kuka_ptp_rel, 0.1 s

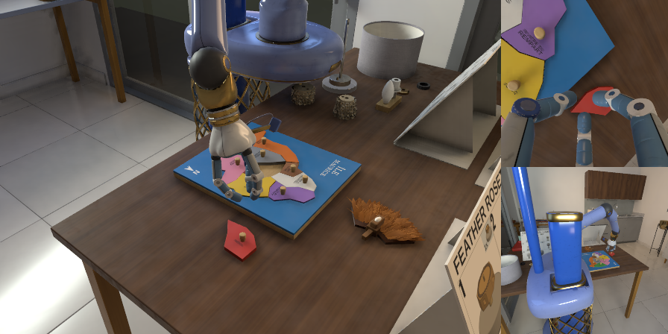R joints 86 60 28 80 -7 34 0, 349 -522 81, 37 -4 -93, 34 -92 17, 23, tips 0 -19 146, 17 10 146, -17 10 147. Torso joints 591. Base. Camera 759 -1016 602, -51 63 -58, 78 63 0

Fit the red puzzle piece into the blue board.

PTP_REL {A1 -1.32, A2 3.01, A3 -0.37, A4 -5.47, A5 0.49, A6 1.58, A7 0.63}
GRIP(23.5)
